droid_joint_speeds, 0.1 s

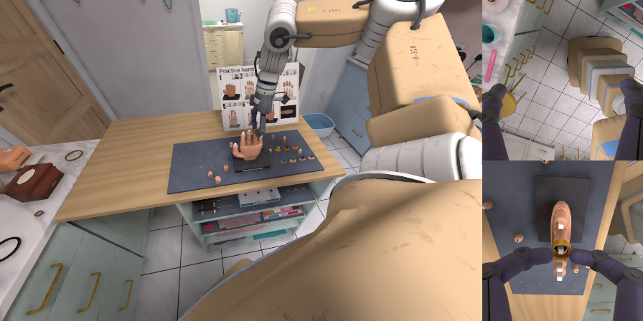R joints 130 53 -128 97 -74 24 -19, 403 -395 174, 6 12 -99, -87 50 1, 16, tips 0 -18 131, 0 14 131. L joints 159 36 -124 113 -84 52 -117, 305 298 336, 0 0 -100, 0 -100 0, 126, tips 0 75 146, 0 -74 147. Torso joints 519. Base. Head -40 48. Camera 80 -52 537, 51 -43 -74, -65 -76 0

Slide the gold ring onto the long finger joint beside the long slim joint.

[-0.07, 0.01, 0.00, 0.00, 0.05, -0.04, 0.01, 0.99, 0.000, 0.000, 0.000, 0.000, 0.000, 0.000, 0.00, 0.00, 0.00, 0.00, 0.00, 0.00, 0.00, 0.00, 0.000, 0.000, 0.000, 0.000, 0.000, 0.000, 0.000, 0.000, 0.000, 0.00, 0.00, 0.00]
